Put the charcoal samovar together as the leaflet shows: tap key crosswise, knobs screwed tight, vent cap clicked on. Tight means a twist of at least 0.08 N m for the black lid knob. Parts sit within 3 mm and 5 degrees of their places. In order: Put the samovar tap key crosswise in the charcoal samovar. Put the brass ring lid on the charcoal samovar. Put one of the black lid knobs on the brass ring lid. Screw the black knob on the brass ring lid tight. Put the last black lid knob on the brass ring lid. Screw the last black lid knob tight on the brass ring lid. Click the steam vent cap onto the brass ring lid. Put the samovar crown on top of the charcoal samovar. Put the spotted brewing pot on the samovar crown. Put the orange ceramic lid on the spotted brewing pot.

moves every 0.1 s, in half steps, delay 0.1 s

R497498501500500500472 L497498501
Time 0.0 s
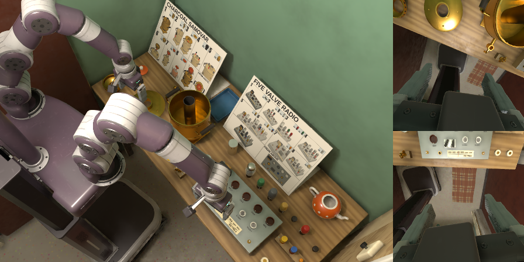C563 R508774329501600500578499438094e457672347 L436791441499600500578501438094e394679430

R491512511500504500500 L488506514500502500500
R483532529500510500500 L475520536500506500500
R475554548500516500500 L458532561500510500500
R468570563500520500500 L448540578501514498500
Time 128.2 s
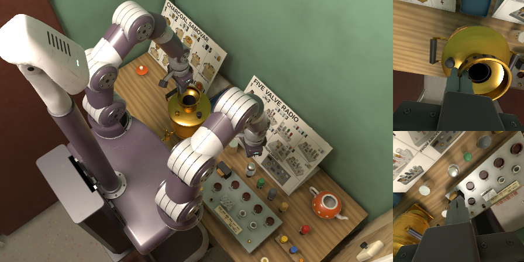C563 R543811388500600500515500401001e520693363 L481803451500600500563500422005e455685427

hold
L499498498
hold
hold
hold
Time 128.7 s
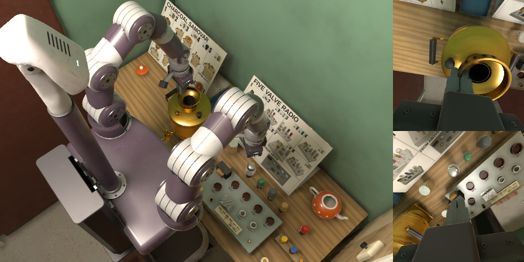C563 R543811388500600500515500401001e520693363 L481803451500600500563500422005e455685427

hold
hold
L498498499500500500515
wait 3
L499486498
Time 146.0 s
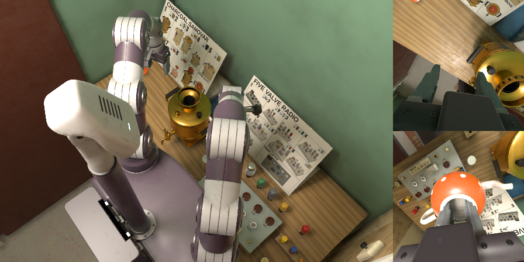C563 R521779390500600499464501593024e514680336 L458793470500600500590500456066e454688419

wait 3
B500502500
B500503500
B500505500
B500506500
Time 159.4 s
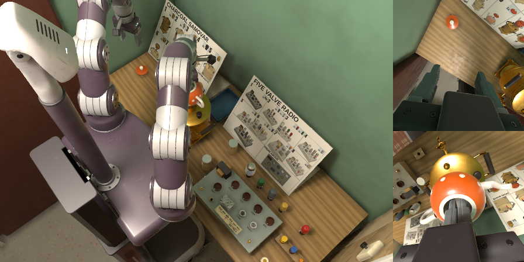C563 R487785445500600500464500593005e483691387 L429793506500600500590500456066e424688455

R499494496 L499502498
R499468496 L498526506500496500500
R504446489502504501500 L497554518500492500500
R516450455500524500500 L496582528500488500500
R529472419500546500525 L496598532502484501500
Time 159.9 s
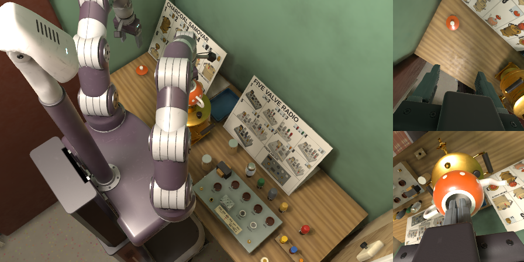C563 R488778443500600501467499594005e484685381 L428801509500600499591500459066e425696462

R538486397500558500500 L496606532502484501500
R540494389498562499500 L496606534502484499500
R541496387498562499500 L493606536502484499500
R540498389498562499500 L493608536502484499500
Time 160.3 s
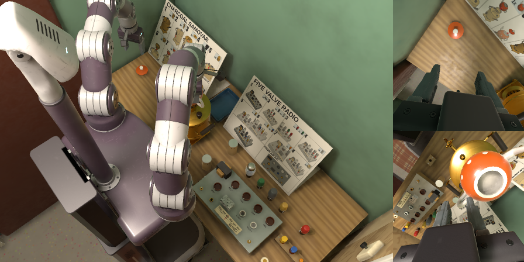C563 R496776423500600501508499600030e486676366 L427823517500600499595500470066e424715474

R540498389498562499500 L495608536504484501500
R540498389498562499500 L495606536504484501500
R540496389496562499500e503476436 L495602536504484499500
R540496389496560499500 L494596532502486499500
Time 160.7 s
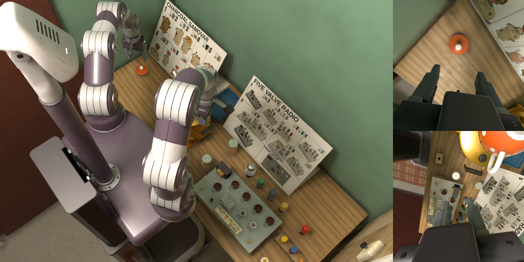C563 R505776401500600502550499587030e487671350 L426846525500600499598500481066e424739480

R537498392498558499500 L496576526502488499500
R535498400498556499500 L497552518504492499500
R527498420496544499500 L498524508504496501500
R520498443496530499500 L499508502
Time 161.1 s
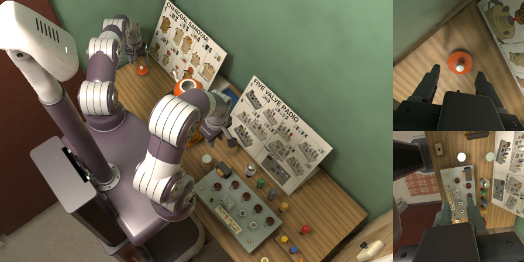C563 R512775380500600502580499560030e485668339 L425861530500600499599500488066e423754481

R512500468498516499500
R504500487498506499500
hold
hold
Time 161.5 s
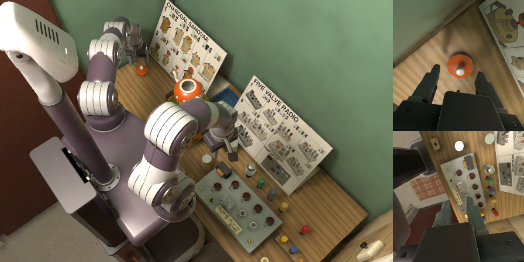C563 R514776375500600500586500551030e484668337 L425861530500600500599500488066e423755481

hold
hold
R501500496
R501500496
R501500496
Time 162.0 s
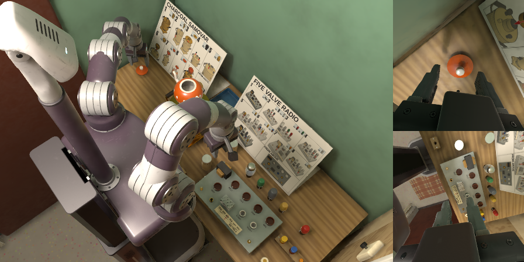C563 R515776375500600500586500551030e484668338 L425861530500600500599500488066e424755481

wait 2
L501498496501500498468
L502502494
L502506492
L504508493
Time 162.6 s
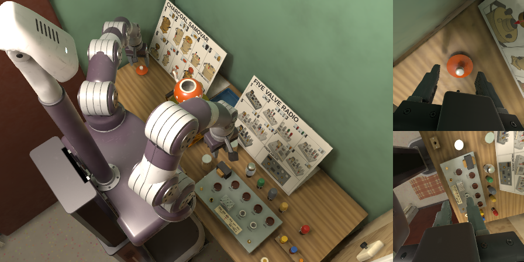C563 R515776375500600500586500551030e485668338 L426862530500600500599500488066e423755481

L504508493
L504508493
L502508494
L501508496
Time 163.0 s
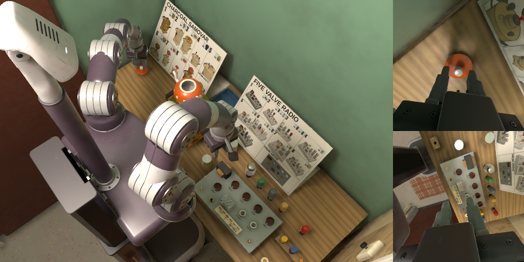C563 R515776375500600500586500551030e485668338 L427864529500600500599500488034e424757480

L499508498
L499510498
L499510498
L501508498
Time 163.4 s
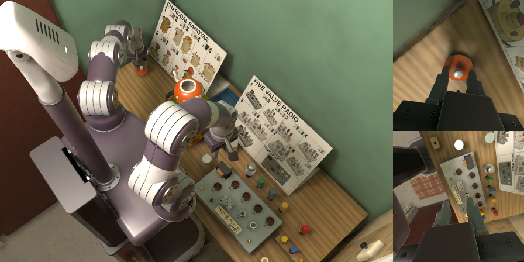C563 R515776375500600500586500551030e484668338 L427867529500600500599500488034e424760480

L501508498
L501506498
L499504496
hold
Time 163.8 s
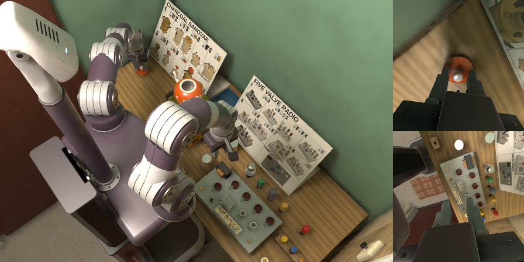C563 R515776375500600500586500551030e485668338 L427869529500600500599500488034e424762480

hold
L501498498500500500466
hold
hold
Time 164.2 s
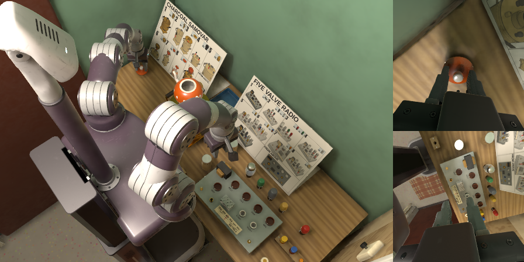C563 R515776375500600500586500551030e485668338 L427869529500600500599500488018e424762480

hold
L498496499
L499474498
L501446498
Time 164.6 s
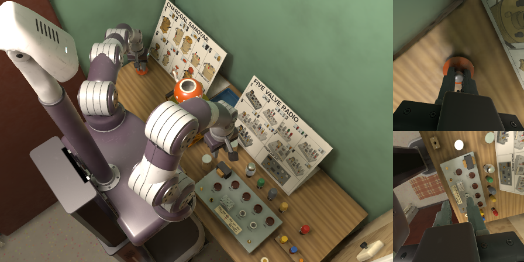C563 R515776375500600500586500551030e485668338 L427868529500600500599500488016e424760480

L502414494
L505394491
L509382484499504502500
L513382477498506501500
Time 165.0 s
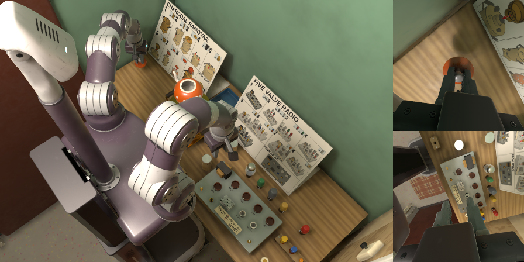C563 R515776375500600500586500551030e485668338 L428848528500600501599500487016e425738480

L518384470498508499500
L522388463498508499500
L528392456498510499500
L532396451496514501500
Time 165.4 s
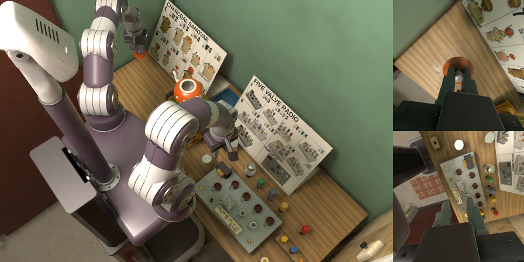C563 R515776375500600500586500551030e485668338 L432825521500600502598500482016e427715474

L536400444496516501500
L540404439498516499500
L544410432498516499500
L547414429498518499500
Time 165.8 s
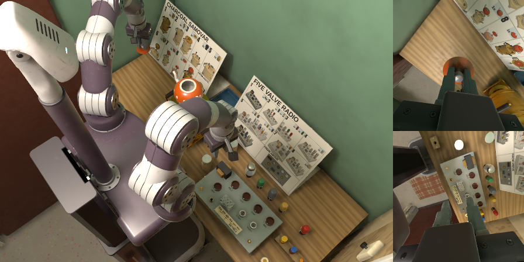C563 R515776375500600500586500551030e485668338 L440805509500600501596500471016e431697462

L550418427498520501500
L550420425498520501500
L551424422498520499500
L552428418496520499500
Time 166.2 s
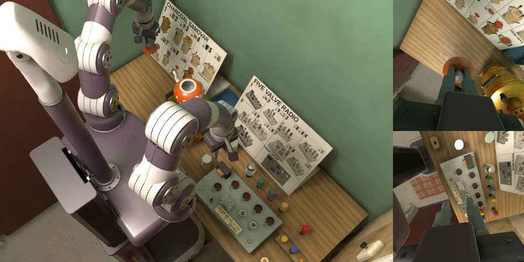C563 R515776375500600500586500551030e485668338 L451789495500600502591501458016e434683446

L555432416496520499500
L557438415498520499500
L561444412498520499500
L561450410498520499500
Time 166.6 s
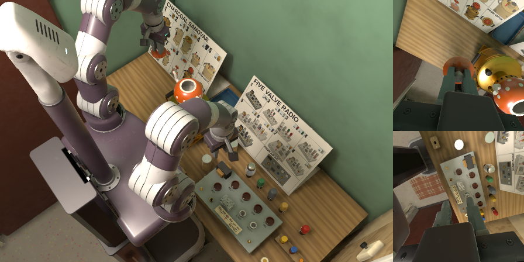C563 R515776375500600500586500551030e485668338 L462776478500600502584501445016e435674431

L562456408498520499500
Re500502500 L562462406496520499500e502474453
L563464404496520499500
L565466405496520499500
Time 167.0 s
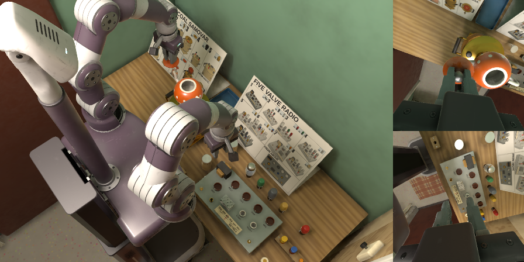C563 R515776375500600500586500551030e485668338 L475768459500600501575501434016e435669419

L562478408498520499500
L557494415498522499500
L540516439496520499500
L520532469496514499500
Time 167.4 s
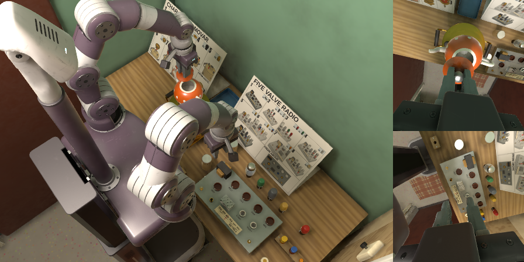C563 R515776374500600500586500551030e484668338 L487767442499600501565501424016e438669415

L507530490
hold
L498502499501502498500
hold
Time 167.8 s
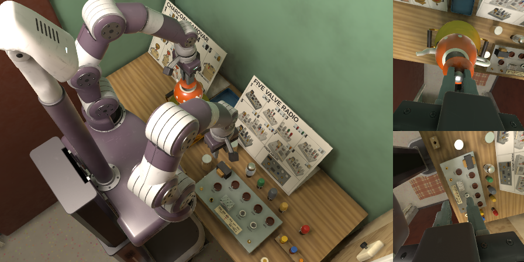C563 R515776375500600500586500551030e484668338 L488771441500600500562500422016e440670415

hold
hold
hold
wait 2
L498500501
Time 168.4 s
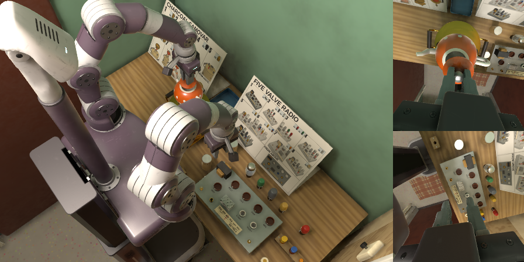C563 R515776375500600500586500551030e484668338 L488771441500600500562500422016e440670415

hold
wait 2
L500500500
L499506502
L498510501
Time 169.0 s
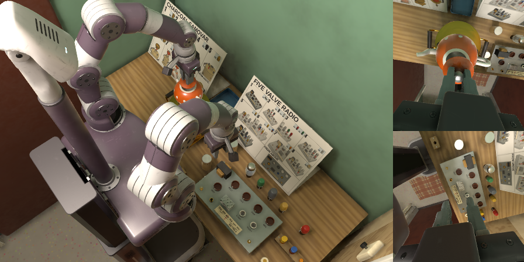C563 R515776375500600500586500551030e484668338 L488772442500600500562500422016e440670416

L498510501
L498510501
L497510503
L497510503
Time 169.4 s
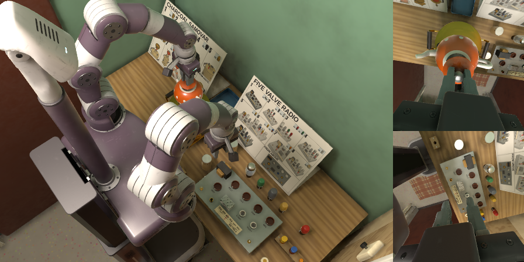C563 R515776375500600500586500551030e484668338 L487774442500600500562500422016e442671417

L498510501
L498510501
L498510499
L500510500
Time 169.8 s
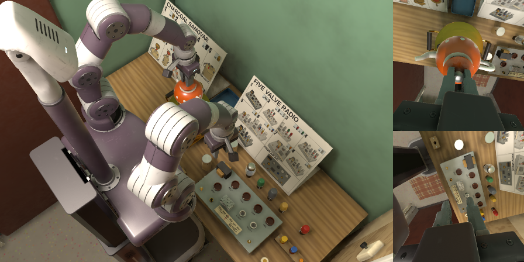C563 R515776375500600500586500551030e484668338 L487777443500600500562500422016e443672418

L500510500
L498508499
L498510499
L499510498
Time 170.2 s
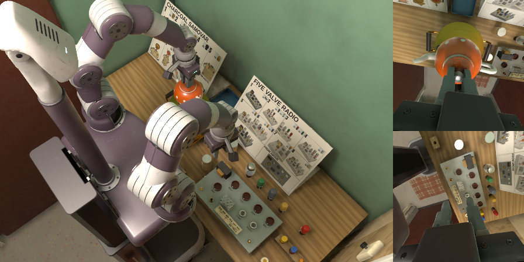C563 R515776375500600500586500551030e484668338 L487779443500600500562500422016e444673418

hold
L498498499
hold
hold
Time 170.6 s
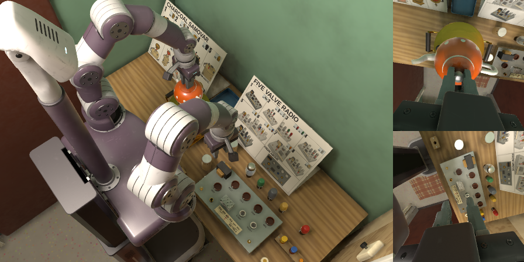C563 R515776375500600500586500551030e484668338 L487780443500600500562500422016e444673419

hold
hold
hold
L498498499500500500514
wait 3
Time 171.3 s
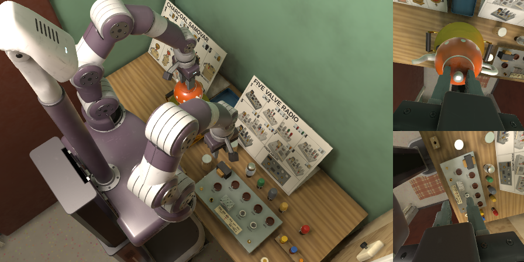C563 R515776375500600500586500551030e484668338 L487780443500600500562500422030e444673419

hold
L498478499
L496452501
L471450518
L440466540499500502520e461478498
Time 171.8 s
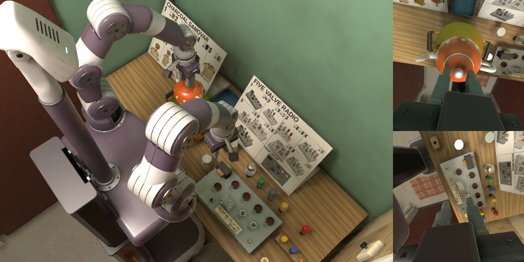C563 R515776375500600500586500551030e484668338 L486774444501600500562500422030e439670417

Re498502499 L416480556e461480505
Re497506497 L410488560e467480506
L408492562
L410494560
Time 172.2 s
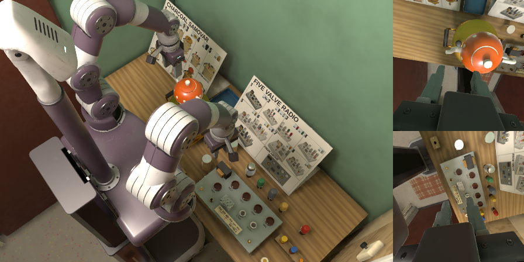C563 R515776375500600500586500551030e484669337 L470770455501600499562499422050e432667418

L416508556
Re500502500 L426524549e495500530
L451536531
L476540516
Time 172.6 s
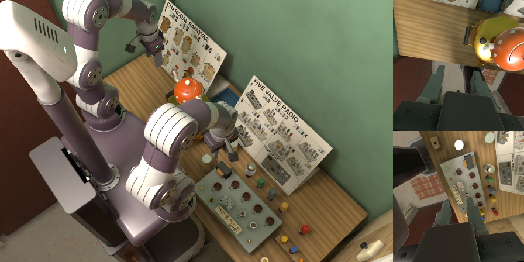C563 R514776374500600500586500551030e484669337 L454773466501600499562499422050e430667423

L494528505
hold
hold
hold
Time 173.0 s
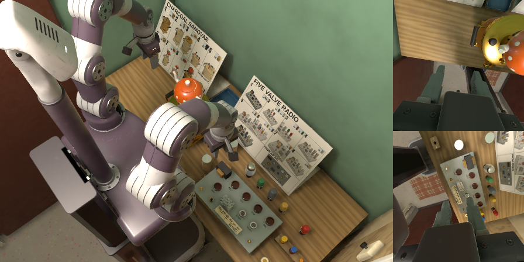C563 R515776375500600500586500551030e484669337 L453777467500600499562500422050e431668426

hold
hold
hold
hold
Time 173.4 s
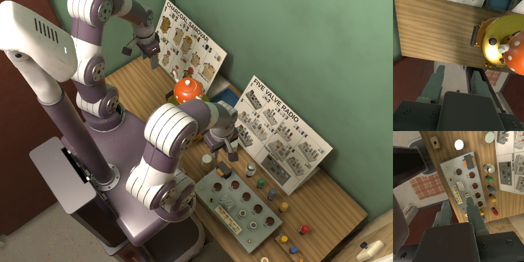C563 R515776375500600500586500551030e484669337 L452777467500600500562500422050e431668426

hold
hold
hold
hold
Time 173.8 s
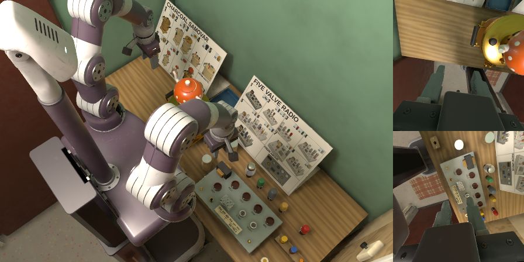C563 R515776375500600500586500551030e484669337 L452777467500600500562500422050e431668426

hold
hold
hold
hold
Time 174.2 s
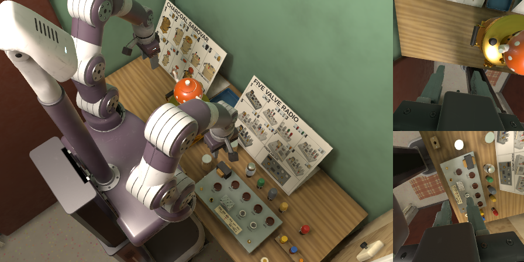C563 R515776375500600500586500551030e484669337 L452777467500600500562500422050e431668426

done
